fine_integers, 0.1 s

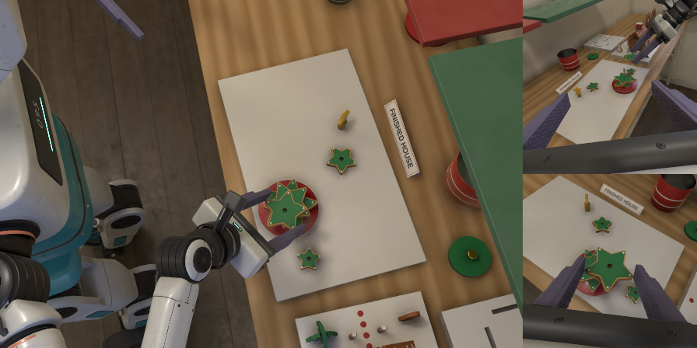R 461 -219 1011, 64 27 -72, 39 -92 0, 76. L 388 151 1158, 42 -81 -40, -88 -47 4, 128. Base. Camera 370 -495 1964, 8 35 -93, 94 -33 -4
46118,-21931,101111,-27257,-5531,-10977,7642,38811,15143,115774,19264,-11249,12229,12800,0,0,0

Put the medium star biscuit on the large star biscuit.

47651,-19160,100703,-27269,-5484,-10990,7400,38825,15155,115766,19259,-11247,12226,12800,4,1,0
